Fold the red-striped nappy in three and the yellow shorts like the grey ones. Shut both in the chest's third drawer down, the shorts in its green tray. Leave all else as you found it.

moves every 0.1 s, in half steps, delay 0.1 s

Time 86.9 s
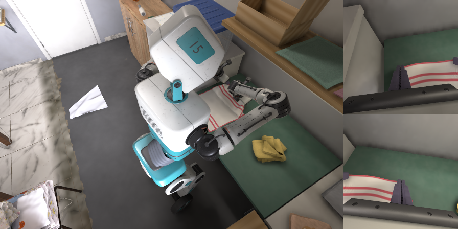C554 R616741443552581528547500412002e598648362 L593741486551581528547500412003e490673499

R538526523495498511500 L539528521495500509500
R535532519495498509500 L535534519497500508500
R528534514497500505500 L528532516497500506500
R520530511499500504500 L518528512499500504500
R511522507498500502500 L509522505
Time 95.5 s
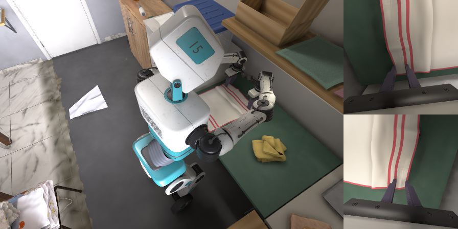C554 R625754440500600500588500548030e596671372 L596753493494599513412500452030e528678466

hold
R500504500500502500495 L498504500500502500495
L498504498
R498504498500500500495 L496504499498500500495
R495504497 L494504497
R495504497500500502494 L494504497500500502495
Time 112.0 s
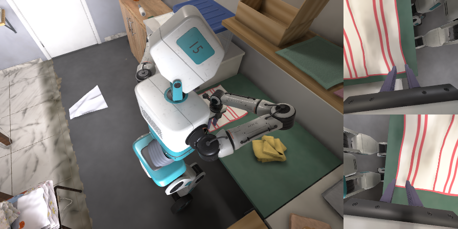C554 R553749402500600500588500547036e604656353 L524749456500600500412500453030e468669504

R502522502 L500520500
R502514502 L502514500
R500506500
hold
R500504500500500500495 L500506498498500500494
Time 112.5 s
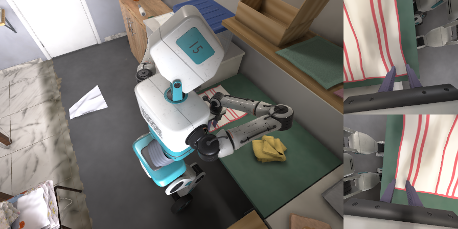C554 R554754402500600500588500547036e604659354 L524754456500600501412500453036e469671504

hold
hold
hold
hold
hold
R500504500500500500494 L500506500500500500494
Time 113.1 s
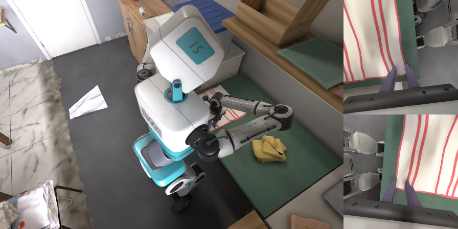C554 R554754402500600500588500547031e604659354 L524754456500600500412500453031e469671504

R502504502 L502506500
R504504501500500500495 L502506502500500500494
R505504503 L505506503
R505504503500500500495 L505506503500500500494
R506504503 L506506503
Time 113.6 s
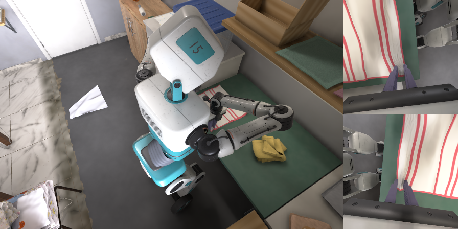C554 R554754403500600500588500547020e604659354 L524754456500600500412500453020e469671504

R506504501500500500495 L506506503500500500495
R506504503 L507506505
R506504503500500500497 L507506505500500500497
R508504503
R506504501500500500495 L505506503500498498495
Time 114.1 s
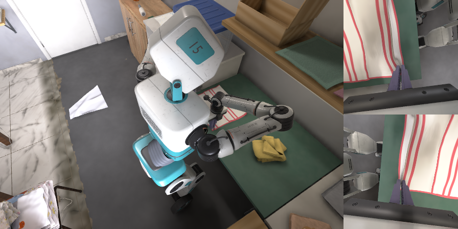C554 R555754403500600500588500547005e605659354 L526754456500600500412500453005e470671504

R506504501 L507506505
R506504501 L507506505500500500500
R506504501 L507506505
R506504501 L505506505
R506504501
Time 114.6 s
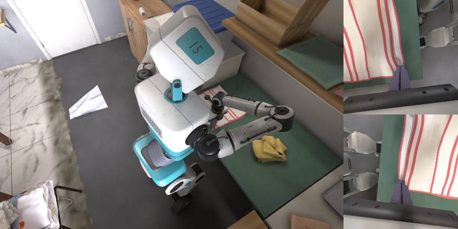C554 R556754404500600500588500548003e605659353 L527754457500600500412500453002e470671504

hold
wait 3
R504502499 L503502504
R504498499 L503500504e506490497
R504492499 L503492504502500502500e508488499
R504486499 L505484503
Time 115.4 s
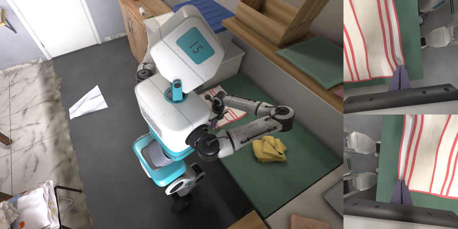C554 R557753404500600500588500547003e605659353 L527754457500600500412500453002e470670504

R506478501498500500500 L506478501502500502500
R510472503498500502500 L508474503503500504500
R513468504498500502500 L511468507503500506500
R515464506496500503500 L515464508503500506500
R519460509497500505500 L519460509503500508500
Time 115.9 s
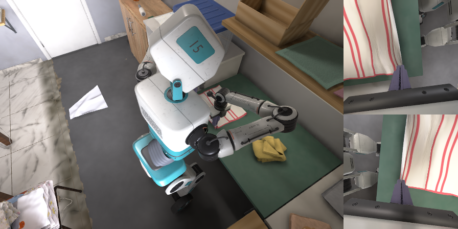C554 R559748405499600500588501547003e605656350 L529748458498600502412499453002e474667503

R524460513497500506500 L524460513503502510500
R528462512497500506500 L528462514501502510500
R530466516497500506500 L528466516501500510500
R533470518495500507500e497490496 L533468520501500508500
R535472517495500507500 L535472519499500510500e538482485
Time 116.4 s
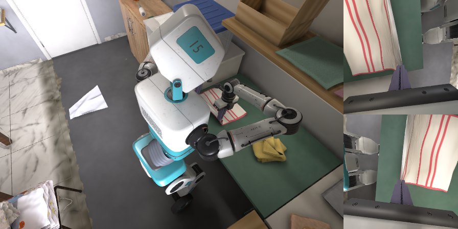C554 R566736408493600497588508547003e606653346 L536736462489599503412492453002e482662501

R537476519495500509500 L537478519500500512500e544480482
R541482521495500509500 L539482521502502512500e544488482
R541490523495500509500 L541488523501502510500
R539494523495500509500 L541494523499500510500
R541502521495500509500 L539502523497500510500
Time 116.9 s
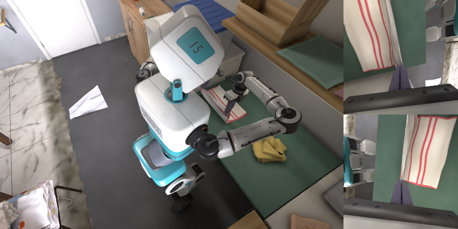C554 R577730414484598492587518547003e605653348 L547730467478598503413482454002e494659496

R541512521495500509500 L539512523495500509500
R539520521495500509500 L539520521497500508500
R537524519495500507500 L535526521497502508500
R535528517495500507500 L535528519497502506500
R535530517495500507500 L535530519497500506500
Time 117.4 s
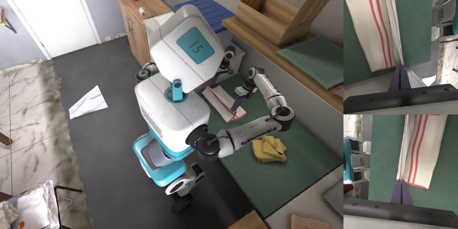C554 R588734420475596487584528546003e604660354 L558734473469595499415472455002e506663490

R533532518495500507500 L533532520497500506500
R530534516497500506500 L531534518497500506500
R528534514497500505500e486524530 L526534515499500506500
R524532513497500505500e484522530 L524532513499500506500
R520528511e485518526 L520528511
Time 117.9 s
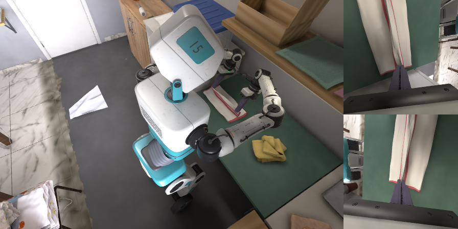C554 R596742425468593483582536544003e601668364 L566743478462592495418464456002e518670481

R515526508498500502500 L516526510500500502500
R513518506 L511520509
R509516505 L509516505500500502500
R504512501 L505512503
R502508500 L502506502500500500500
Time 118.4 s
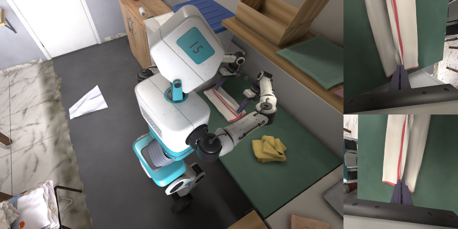C554 R600749427466592482581539544003e598673370 L571749480459591494419461456002e525676472

hold
L500502500
hold
hold
R502498502500500502510 L500498502500500500510
R504496501500500502518 L503496504500500500518
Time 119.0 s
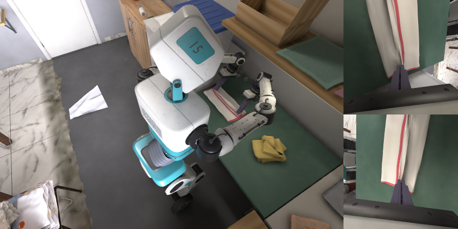C554 R600750427466592482581538544003e598674370 L571750480459591494419461456002e525677471

R505494503498500500500 L506494503
R505494503500500498530 L506494501500500500530
R503494504501500496500 L504494499502502498500
R503492504503500494512 L504494499505502493508
R501492504507500489500 L502494500507500489500
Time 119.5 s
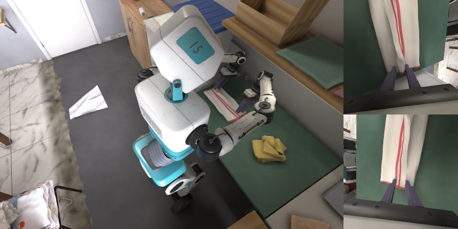C554 R602749428466592482581538544033e597673371 L572749481460591494419461456032e526676470

R496494501508500485504 L500492498508498485504
R496494499510500483500 L499492494508500483500
R496494501510500483500 L497492494509500481500
R496494501511500480500e514466468 L497494496511500478500e453466541
R494494501513500478500 L497496496511500476500
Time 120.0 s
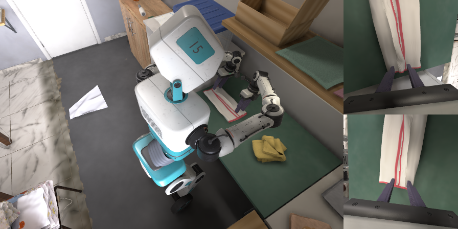C554 R601747428481598489586522546044e602667363 L572747480474597503414478454044e515671483

R494496499513500476500 L495496495511500476500
R496498499511500478500 L495498495511500478500
R498498500506500487500 L497498496506500487500
L500500498
R500500500
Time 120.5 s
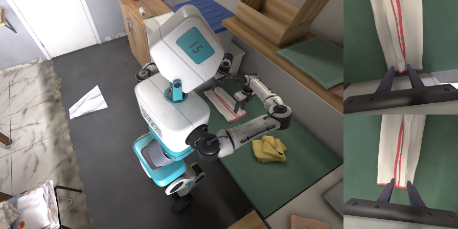C554 R600746428500600500588500547044e604660356 L571745479494599513412501453044e505665491

hold
R498500498500500500482 L497500496498500500482
R485502496 L482502486496500499500
R473504492500500500465 L464506477494500497465
R469508492 L462508473493500495500
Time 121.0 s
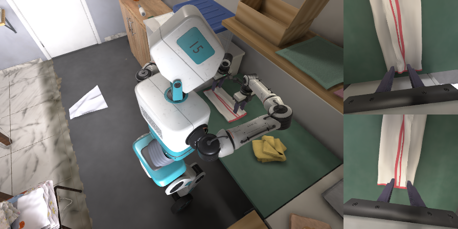C554 R599746428500600500588500547044e604660355 L571746478494599512412500453044e503665492

R473512494500500502460 L470512476492500497462
R482516500500500502479 L486516486492500497500
R493518507 L499516492492500497500
R499518508 L505516495491500495500
R501516508 L508516497491500495500
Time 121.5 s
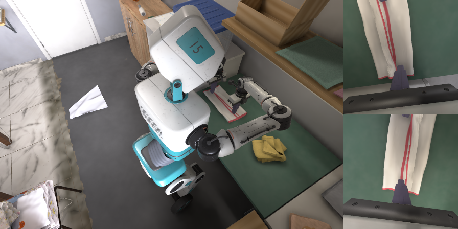C554 R592749427500600500588500547000e604661356 L564749472498600504412500453000e496668496

R501512506 L506512499
R503508504 L504508501
R506504503 L505504503
R506502503 L506502503
R506498503 L508498503
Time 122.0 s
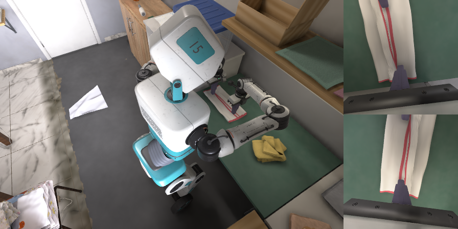C554 R593752429500600500588500547000e604663358 L565752472500600500412500453000e496670497

R506494503 L506496503
R506492503 L505492503e506492497
R506492503 L506492503e504488497
R506492503e498490500 L509492505
R507490505 L509490505
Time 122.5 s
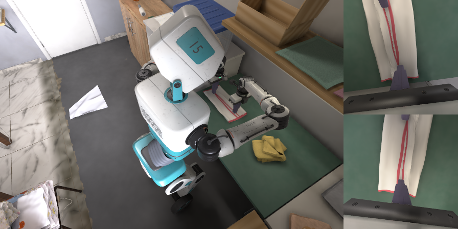C554 R595751430500600500588500547000e604663358 L567751473500600500412500453000e497669496

R511490507 L509490505
R513492506 L511492507
R515494508 L517492510
R517496510 L524494511
R522498513 L528498514
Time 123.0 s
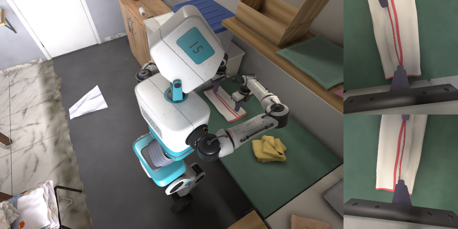C554 R598748431500600500588500547000e603662359 L570748475500600500412500453000e499668495

R526498515 L533500518
R530500516 L537500521
R530500516 L539500521
R530496516 L539496521
R532490516 L539492521
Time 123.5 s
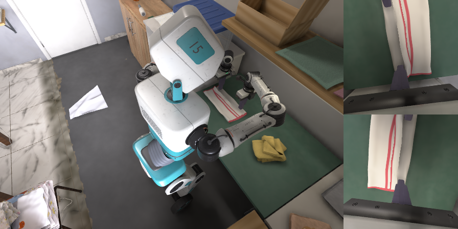C554 R605748435499600500588501547000e602664362 L579748479500600500412500453000e506670490

R530478516 L537480519
R524470515e490484516 L533470518
R515478508e493484509 L520476511
Re498496502 L506492503
hold
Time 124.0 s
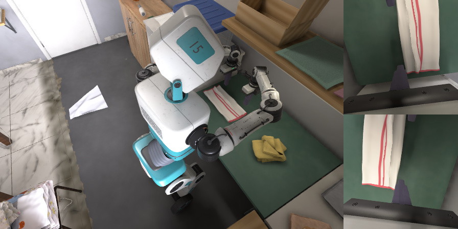C554 R613743439499600500588500548000e599663366 L589743485500600500412500453000e514669484

hold
R496500501 L496500499
R488500504 L490500497
R477498505 L483500492
R464498505 L476500487e478486517
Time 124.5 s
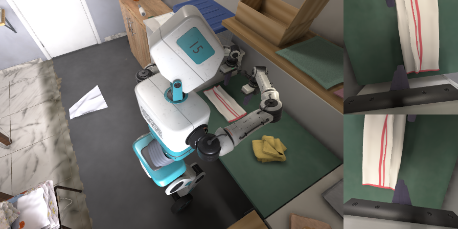C554 R612743439500600500588500547000e599663366 L588743484500600500412500453000e513669485

R458500506 L468498484e471488522
R452500507 L463498481e471492522
R450500505 L463500481
R450498505 L463500479
R450502503 L461502477
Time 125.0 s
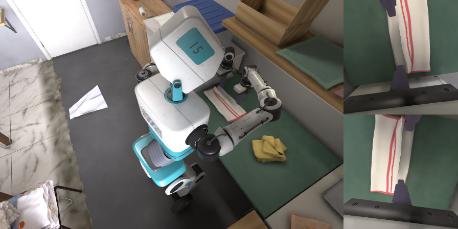C554 R601743441500600500588500547000e599661367 L580743480500600500412501453000e505666491

R450508501 L459508479
R454516500e495496509 L459514479
R460522500 L463522481
R473528498 L476530487
R487534496 L487534494
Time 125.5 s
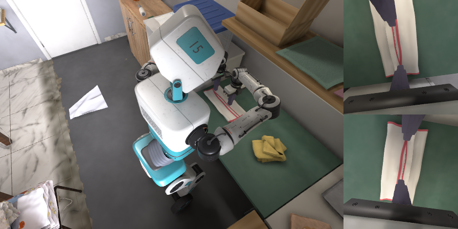C554 R587746441500600500588500547000e598660369 L568746474501600500412501453000e497666496

R495528497 L495526497
R498516500 L498518500
R500510500 L500512500
R502510500 L502510500
R502506502 L502506502
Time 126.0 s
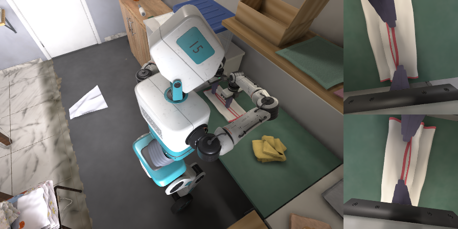C554 R585752441500600500588500547000e598664370 L566752473500600500412500453000e496669496

R502502502 L502502502
R502500502 L504500501
R505500503 L506500501
R506500503 L504500501
R505498503 L505498503
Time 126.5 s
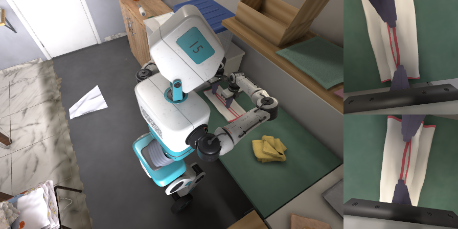C554 R586753441500600500588500547000e598665370 L567753474500600500412500453000e497670496

R504496501 L505496503
R504496501 L505496503
R506494503 L506494503
R506492503 L506492501
R505492503 L504492501
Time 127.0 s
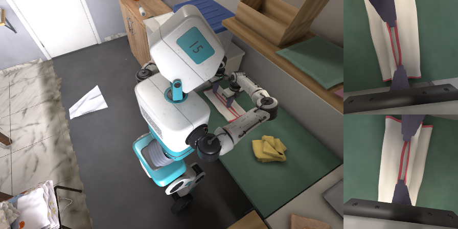C554 R587752442500600500588500547000e597665370 L569752474500600500412500453000e498670495

R505494503 L505494503
R505494503 L505496503
R506496503 L506496503
R504498501
hold
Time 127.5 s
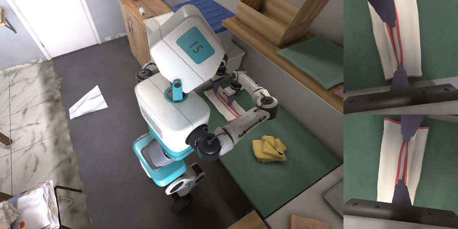C554 R589750443500600500588500547000e597664370 L570750475500600500412500453000e499669495

hold
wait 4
L498498498
R502500500 L497498496
L497498490
R504500499 L494498487
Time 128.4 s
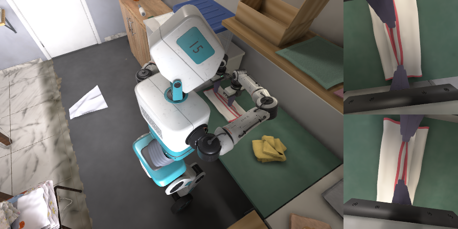C554 R589750443500600500588500547000e597664370 L570750475500600500412500453000e499669495

R506500499 L496498482
R506500499 L499498478
R504500499 L505502475
R504500499 L509504477
R504500497 L511506478e517494490
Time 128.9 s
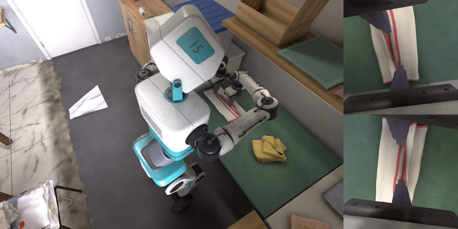C554 R590750443500600500588500547000e597664370 L569750470500600500412500453000e500669494

R504500497 L511508480e517496490
R506500497 L511508480
R508500497 L512508484
R509500495 L518504496
R509500493 L519500507
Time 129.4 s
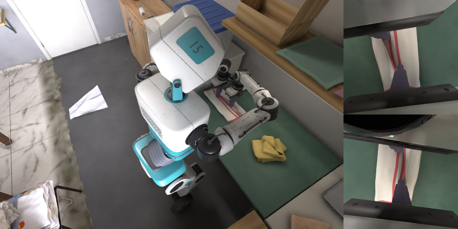C554 R592750442500600500588500547000e598664369 L573752464500600500412500453000e505669491

R507500493 L518498512
R505500495 L514498510
R504500497 L509498507
R502500498 L506498503
R502500500
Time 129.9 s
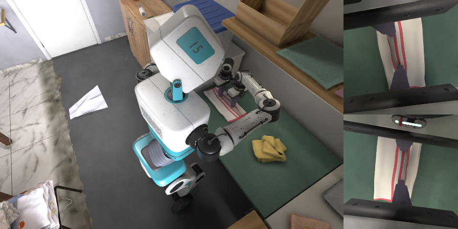C554 R594750440500600500588500547000e599664368 L577751466500600500412500453000e507670490

hold
hold
hold
hold
hold
